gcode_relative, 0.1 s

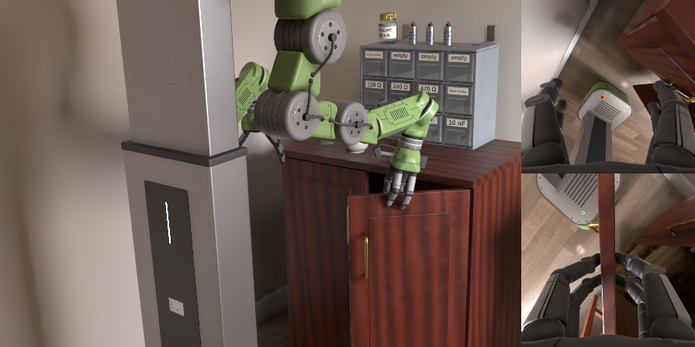R 431 -193 751, -17 18 -97, 73 68 -1, 11, tips 18 -13 146, 18 14 146, -18 14 146, -18 -13 146. L 442 289 797, 0 0 -100, 58 -81 0, 126, tips 18 74 147, 18 -74 147, -18 -74 147, -18 74 147. Camera -1045 -1058 1349, 71 64 -29, 66 -75 -5

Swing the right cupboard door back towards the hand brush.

T1 G91 G1 X5.2 Y4.1 Z-0.5 A-0.1 B-0.2 C-1.9 S0.2
